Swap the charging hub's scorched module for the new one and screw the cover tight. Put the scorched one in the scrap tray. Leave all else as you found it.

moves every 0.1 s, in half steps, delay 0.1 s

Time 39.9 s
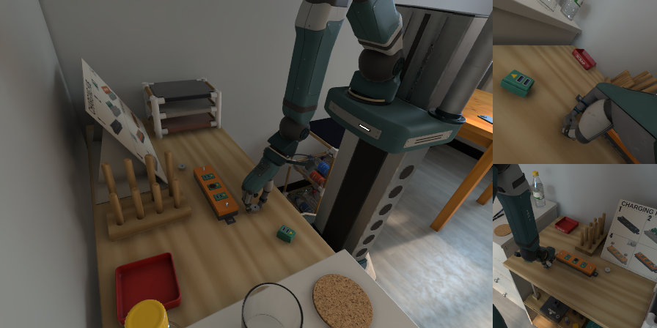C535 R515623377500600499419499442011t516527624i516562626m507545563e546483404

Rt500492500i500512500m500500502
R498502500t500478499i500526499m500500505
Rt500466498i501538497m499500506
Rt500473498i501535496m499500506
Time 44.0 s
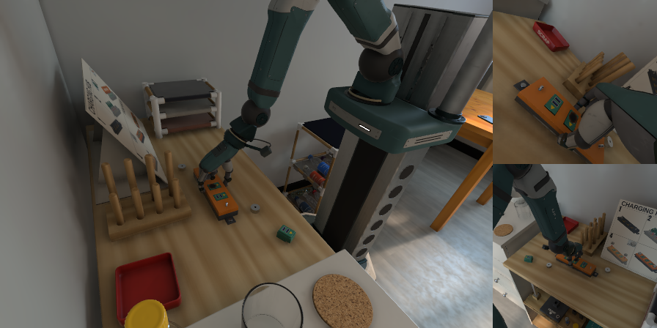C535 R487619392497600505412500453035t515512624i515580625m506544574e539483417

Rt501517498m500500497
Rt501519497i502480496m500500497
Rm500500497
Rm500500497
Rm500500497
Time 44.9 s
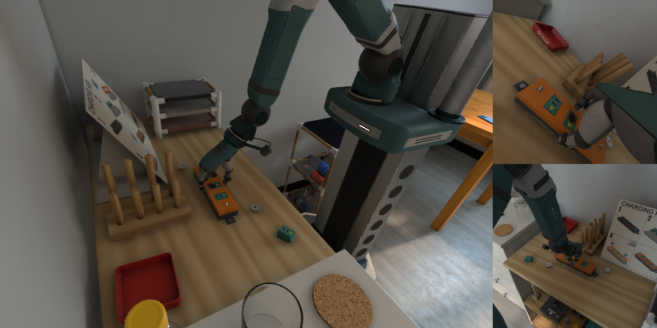C535 R487618392497600505412500453033t515513624i515578625m506544565e539482417

R500474500
R500472500
R500478500m500501499
hold
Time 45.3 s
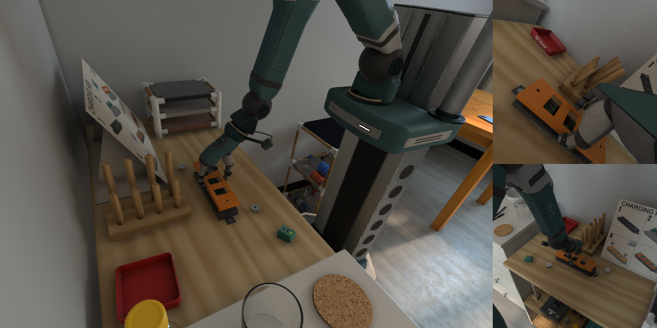C535 R487613392497600505412500453033t515513624i516578625m506544563e542479418

hold
hold
R500490500
R502484504
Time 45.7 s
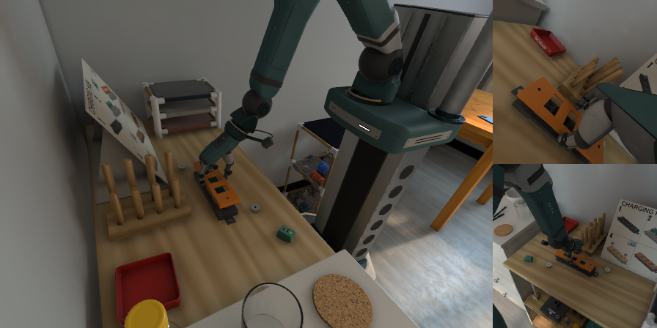C535 R487612392497600505412500453033t515513624i516578625m506545562e543478419

R514486524500504500500
R529494547500508500500
R545496573500512500500
R553502588500516500500
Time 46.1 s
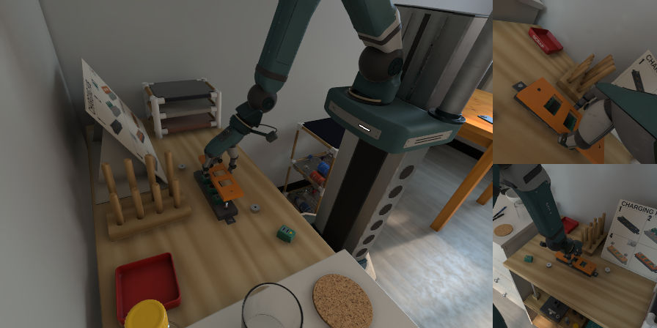C535 R491610398497600505410499457033t515513624i516578625m506545562e545475421

R555512592500518498500
R549526584500518498500
R532540556500512500500
R513550526
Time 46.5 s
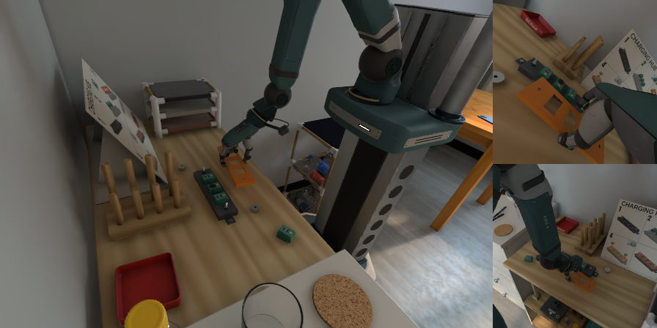C535 R501613415498600505405500468034t515513624i516578625m506545562e545473428

R501546508
R498536504
R500524502
R500516500500500500500
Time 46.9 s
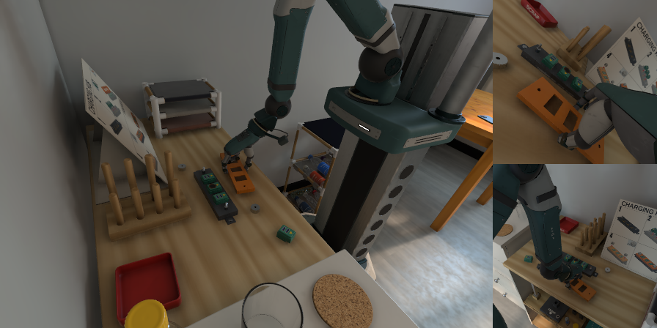C535 R502622417498600506405500469033t515513624i516578625m506545562e537481428

hold
R500502500
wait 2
Rt501510499i501490499
Rt501500500i500499500
Rt500498500i500502500
Rt500497500i500505500
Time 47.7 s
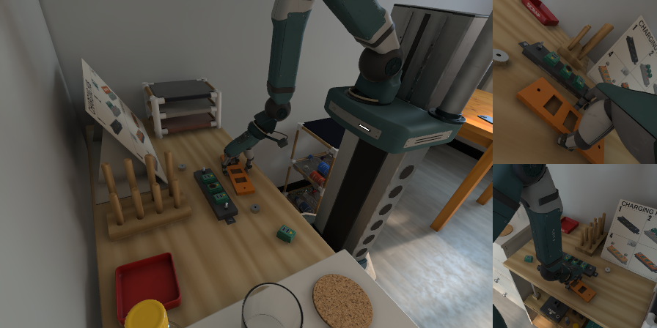C535 R502623417498600506405499469036t515511624i515578625m506545562e535483428

Rt500495500i500508500m500499503
Rt500494500i500508500m500499507
Ri500507500m500498507
Rm500500506
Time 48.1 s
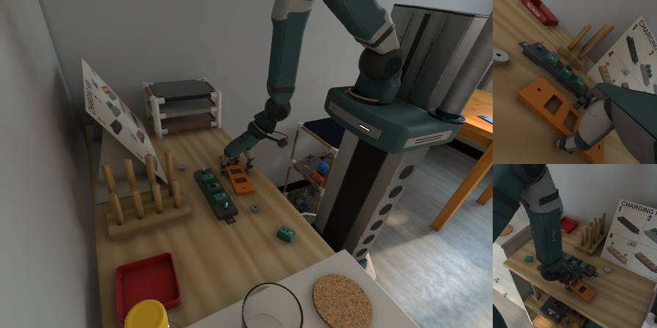C535 R502623417498600506405500469043t515507624i515586625m506544567e535483428

R500500500t500498500m500500505
R500496500
R500486500t500501500i500499500m500500503
R500476500t500509500i500491500m500501500
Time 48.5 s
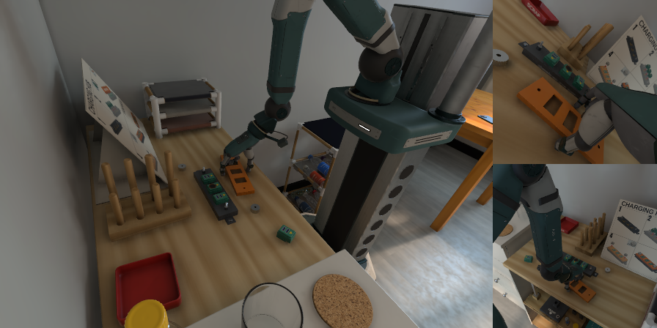C535 R502623417498600506405500469047t515504624i515589625m506543573e536483428

R500464500t501516500i501484500m500500497
R500454498t500501500i499500500m500500501
R488450483500496500500i500506500m500500502
R471458455500490500500m500500502
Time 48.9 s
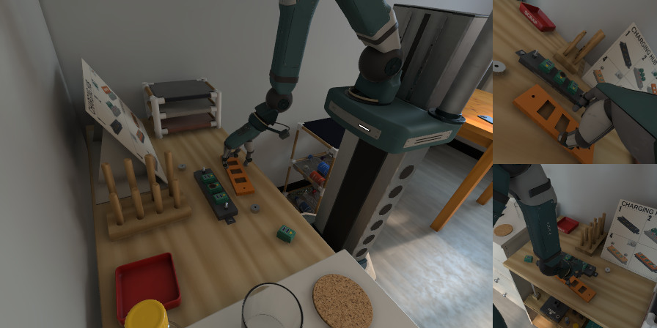C535 R502615416498600506405499469035t516513624i515581625m506543573e541476429

R455474431500484498500i500503500
R448488418500484498500
R450498418500484500500t500499500
R458502425500486500500
